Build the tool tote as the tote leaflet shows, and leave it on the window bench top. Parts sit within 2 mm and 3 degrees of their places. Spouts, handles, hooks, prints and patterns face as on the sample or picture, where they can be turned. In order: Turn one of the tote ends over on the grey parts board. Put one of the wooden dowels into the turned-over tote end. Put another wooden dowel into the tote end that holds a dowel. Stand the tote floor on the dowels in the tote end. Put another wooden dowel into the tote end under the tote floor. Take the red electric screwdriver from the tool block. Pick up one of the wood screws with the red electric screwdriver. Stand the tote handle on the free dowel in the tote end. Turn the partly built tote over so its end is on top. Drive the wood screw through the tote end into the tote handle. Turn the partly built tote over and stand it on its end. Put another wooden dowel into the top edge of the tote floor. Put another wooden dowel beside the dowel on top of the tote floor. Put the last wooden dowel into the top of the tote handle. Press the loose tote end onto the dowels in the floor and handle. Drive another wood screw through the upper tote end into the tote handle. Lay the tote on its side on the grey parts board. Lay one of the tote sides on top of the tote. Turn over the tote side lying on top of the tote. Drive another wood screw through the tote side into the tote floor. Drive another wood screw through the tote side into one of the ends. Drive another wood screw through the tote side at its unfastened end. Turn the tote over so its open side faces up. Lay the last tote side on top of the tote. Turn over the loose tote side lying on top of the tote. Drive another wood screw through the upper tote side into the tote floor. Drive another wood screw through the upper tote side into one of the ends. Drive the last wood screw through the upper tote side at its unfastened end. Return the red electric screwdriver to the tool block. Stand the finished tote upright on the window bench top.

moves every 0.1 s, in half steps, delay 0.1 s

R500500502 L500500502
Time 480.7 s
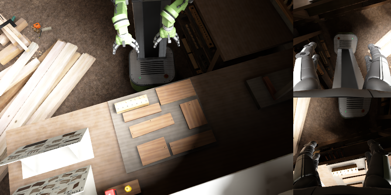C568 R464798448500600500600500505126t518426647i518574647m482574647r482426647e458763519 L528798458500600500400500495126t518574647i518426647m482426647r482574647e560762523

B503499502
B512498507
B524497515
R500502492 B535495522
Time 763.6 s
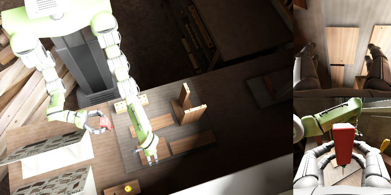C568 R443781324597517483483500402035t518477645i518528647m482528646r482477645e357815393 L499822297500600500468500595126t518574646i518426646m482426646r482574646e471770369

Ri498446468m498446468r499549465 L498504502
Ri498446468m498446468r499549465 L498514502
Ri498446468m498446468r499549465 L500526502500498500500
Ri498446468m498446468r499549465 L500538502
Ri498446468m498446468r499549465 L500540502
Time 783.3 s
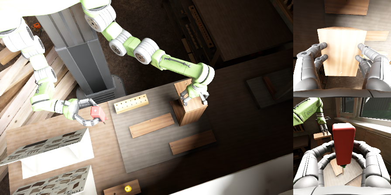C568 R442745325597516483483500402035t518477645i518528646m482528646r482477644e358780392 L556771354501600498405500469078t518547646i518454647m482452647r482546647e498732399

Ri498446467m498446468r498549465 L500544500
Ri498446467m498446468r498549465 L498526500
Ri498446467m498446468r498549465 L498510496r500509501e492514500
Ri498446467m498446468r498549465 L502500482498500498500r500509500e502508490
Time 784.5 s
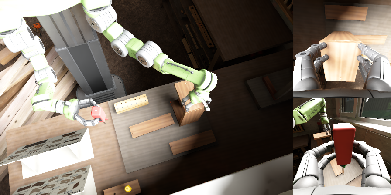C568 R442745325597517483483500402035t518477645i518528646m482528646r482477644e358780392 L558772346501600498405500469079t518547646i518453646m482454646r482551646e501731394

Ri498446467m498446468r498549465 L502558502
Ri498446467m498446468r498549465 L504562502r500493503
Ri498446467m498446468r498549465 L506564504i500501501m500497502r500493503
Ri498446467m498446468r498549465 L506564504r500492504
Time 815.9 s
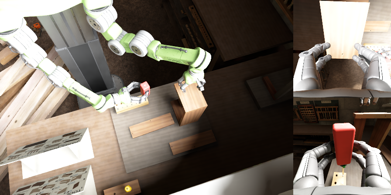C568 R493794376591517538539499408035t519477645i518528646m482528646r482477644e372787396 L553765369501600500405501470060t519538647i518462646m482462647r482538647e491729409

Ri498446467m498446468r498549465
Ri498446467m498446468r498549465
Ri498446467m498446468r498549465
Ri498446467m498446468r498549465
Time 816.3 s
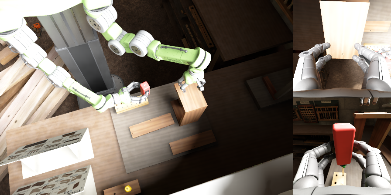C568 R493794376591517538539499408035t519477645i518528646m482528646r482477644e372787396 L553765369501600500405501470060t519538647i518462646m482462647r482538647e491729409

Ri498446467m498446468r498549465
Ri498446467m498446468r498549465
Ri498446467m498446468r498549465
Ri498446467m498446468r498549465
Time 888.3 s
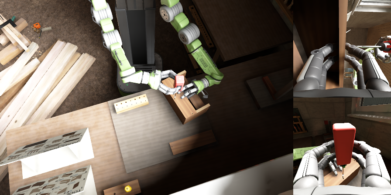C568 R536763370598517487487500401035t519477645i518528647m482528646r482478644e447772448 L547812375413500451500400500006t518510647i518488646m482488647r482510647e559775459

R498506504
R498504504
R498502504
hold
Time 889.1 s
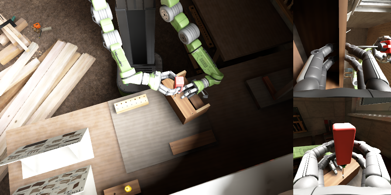C568 R536765371598517487487500401035t519477645i518528647m482528646r482478644e447773449 L547812375413500451500400500006t518510647i518488646m482488647r482510647e559775459

hold
hold
R496498502
hold
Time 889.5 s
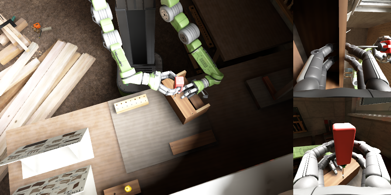C568 R536765371598517487487500401035t519477645i518528647m482528646r482478644e447773449 L547812375413500451500400500006t518510647i518488646m482488647r482510647e559775459

R496500502
R498502504t499538479i501446467m501446468r501549464
R498506504 Li500521489m500520491
R498506504
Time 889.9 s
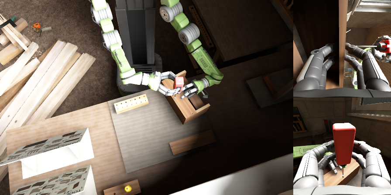C568 R536766370598517487487499401035t519477645i518528647m482528646r482478644e447774449 L547812375413500451500400500006t518510647i518488646m482488647r482510647e559775459

R496504502
hold
hold
R498502504
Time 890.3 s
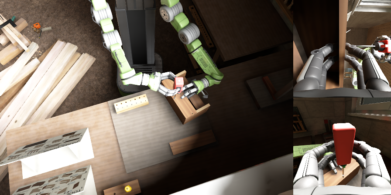C568 R536767370598517487487499401035t518477645i518528647m482528646r482478644e447774449 L547812375413499451500400500006t518510647i518488646m482488647r482510647e559775459

hold
hold
hold
R498506502e500488500 Le506486492
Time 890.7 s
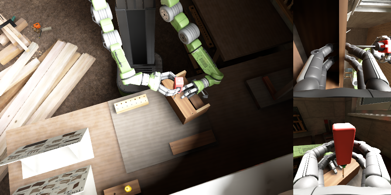C568 R536767371598517487487499401035t518477645i518528647m482529646r482478644e447774449 L547812375413500451500400501006t518510647i518488646m482488647r482510647e559775459

R498512502e500490502
R498516502e500496502
R496518504e500504500
R496520502e500504500
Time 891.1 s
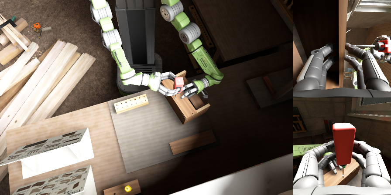C568 R536767371598516487487499401035t519477645i518528647m482528646r482478644e447772449 L547812375413499451500400501006t518510647i518488646m482488647r482510647e559773458

R498522502e500506500
Re500506502
R500524502
hold
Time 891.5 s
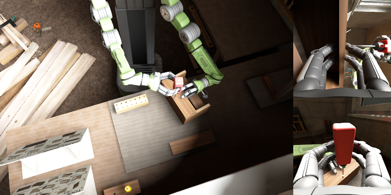C568 R535767371598516487487499401035t519477645i518528647m482528646r482478644e447773449 L547812375413500451500400501006t518510647i518488646m482488647r482510647e559773458

hold
Rt500537480i500445465m500446466r500548470
R498522500
hold
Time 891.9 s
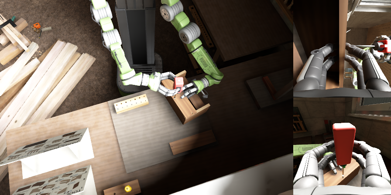C568 R536768371598516487487499401035t519477645i518528647m482528646r482478644e447773449 L547812376413500451500400501006t518510647i518488646m482488647r482510647e559774458

hold
hold
hold
hold
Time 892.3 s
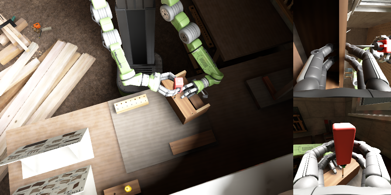C568 R535768370598516487487499401035t519477645i518528647m482528646r482477644e447773449 L547812375413500451500400501006t518510647i518488646m482488647r482510647e559774458

hold
hold
hold
hold
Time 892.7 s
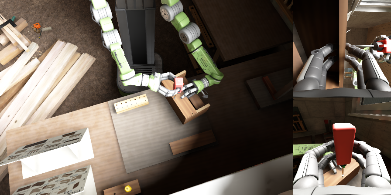C568 R536768370598516487487499401035t519477645i518528647m482528646r482477644e447773449 L547812375413499451500400501006t518510647i518488646m482488647r482510647e559773458

hold
hold
hold
Lt500488495i500519490m500518492r500482491
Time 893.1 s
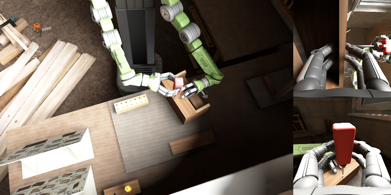C568 R536768370598516487487499401035t519477645i518528647m482528646r482477644e447773449 L547812375413499451500400501006t518510647i518488646m482488647r482510647e559773458

Lt500495498i500509496m500508497r500492497
Lt500501500i500500501m500500501r500501500
Li500499500m500499500
Lt500502500i500499500m500499500r500502500
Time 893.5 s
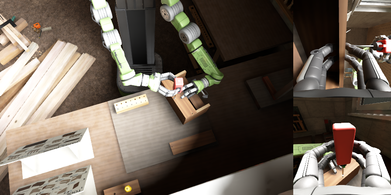C568 R536769370598516488487499401035t519477645i518528647m482528646r482477644e447773449 L547812375413499451500400501007t518510647i518487646m482488647r482511647e559773458

Lt500502500i500499499m500498499r500502500
Lt500504500i500497499m500497499r500504500
Lt500506500i500494500m500494499r500506500
Li500493500
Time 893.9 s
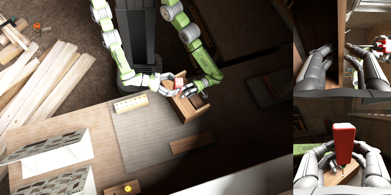C568 R536769370598516488488499401035t519477645i518528647m482528646r482477644e447773449 L547812375413499451500400501014t518514647i518484646m482484647r482514647e559773458

Li500496500m500498500
Li500501500
R498518504 Li500502500
R496522506
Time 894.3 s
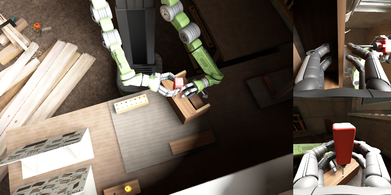C568 R536769370598516488488499401035t519477645i518528647m482528646r482477644e447773449 L547812375413499451500400501024t518518647i518479646m482480646r482518647e559773458

R496530504
R496538502
R498542502
hold
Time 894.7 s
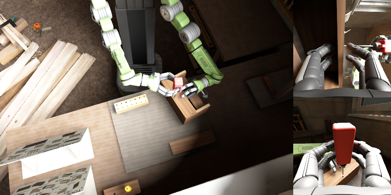C568 R535769371598515487488498401035t519477645i518528647m482528646r482477644e446773449 L547812376413499451500400501022t518519647i518481646m482481646r482519647e560773458

hold
hold
hold
hold
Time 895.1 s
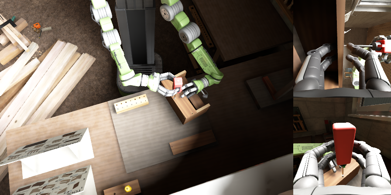C568 R535769371598515487488498401035t519477645i518528647m482528646r482477644e446774449 L546812376413499451500400501022t518519647i518481646m482481646r482519647e560773457

hold
hold
hold
hold
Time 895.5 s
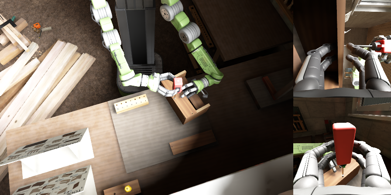C568 R535770371598515488488498401035t519477645i518528647m482528646r482477644e446774449 L546812376413499451500400501022t518519647i518481646m482481646r482519647e560773458

L500502498
L502504496
hold
hold
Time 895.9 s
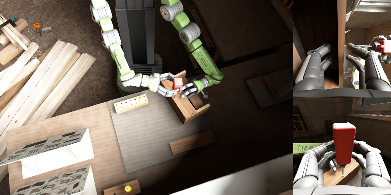C568 R535770371598515488488498401035t519477645i518528647m482528646r482477644e446774449 L547812375413499451500400501022t518519647i518481646m482481646r482519647e560773457

L500500498
hold
hold
hold
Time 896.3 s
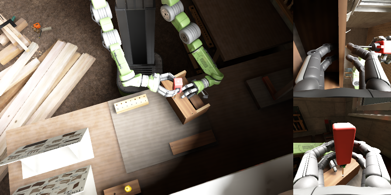C568 R535770371598515488488498401035t519477645i518528647m482528646r482477644e446774449 L547812375413499451500400501022t518519647i518481646m482481646r482519647e560773457

hold
hold
hold
hold
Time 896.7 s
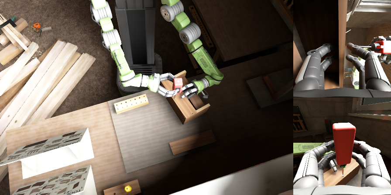C568 R535771371598515488488498401035t519477645i518528647m482528646r482477644e446774449 L547812375413499451500400501022t518519647i518481646m482481646r482519647e560773457

hold
hold
hold
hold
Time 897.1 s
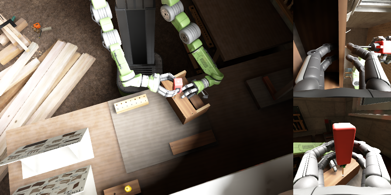C568 R535771371598515488488498401035t519477645i518528647m482528646r482477644e446774449 L547812375413499451500400501022t518519647i518481646m482481646r482519647e560773457

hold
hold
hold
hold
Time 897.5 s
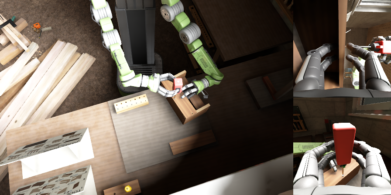C568 R535771371598515488488498401035t519477645i518528647m482528646r482477644e446774449 L547813375413499451500400501022t518519647i518481646m482481646r482519647e560773457

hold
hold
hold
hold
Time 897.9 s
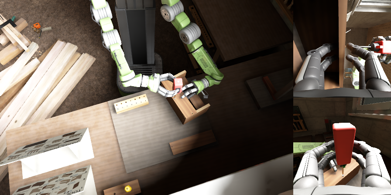C568 R535771371598515488488498401035t519477645i518528647m482528646r482477644e446774449 L547813375413499451500400501022t518519647i518481646m482481646r482519647e560773457

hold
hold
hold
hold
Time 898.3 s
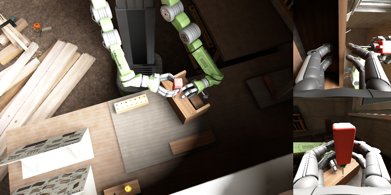C568 R535771371598515488488498401035t519477645i518528647m482528646r482477644e446774449 L547813375413499451500400501022t518519647i518481646m482481646r482519647e560773457

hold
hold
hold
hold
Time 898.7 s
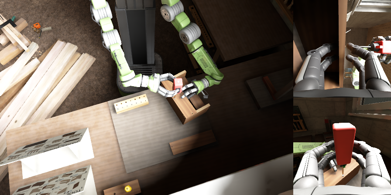C568 R535771371598515488488498401035t519477645i518528647m482528646r482477644e446774449 L547813375413499451500400501022t518519647i518481646m482481646r482519647e560773457

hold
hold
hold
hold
